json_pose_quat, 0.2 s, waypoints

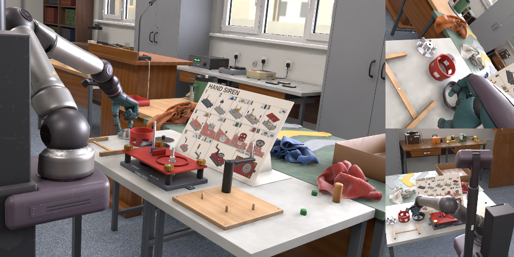R 445 373 89, 6 -16 -99, 93 37 0, 31, tips 15 15 124, 15 78 126, 6 44 74, -10 41 66, -21 39 59. Base. Camera -397 -1050 489, 61 75 -23, 78 -62 8
{"arm": {"position": [0.445, 0.373, 0.089], "rotation": [0.071, 0.560, 0.824, -0.047], "gripper": 0.031, "thumb": [0.015, 0.015, 0.124], "index": [0.015, 0.078, 0.126], "middle": [0.006, 0.044, 0.074], "ring": [-0.010, 0.041, 0.066], "little": [-0.021, 0.039, 0.059]}, "base": [0.000, 0.000, 0.000]}

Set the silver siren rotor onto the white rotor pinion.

{"arm": {"position": [0.444, 0.371, 0.091], "rotation": [0.071, 0.561, 0.824, -0.045], "thumb": [0.015, 0.014, 0.124]}, "base": [0.008, 0.016, 0.000]}
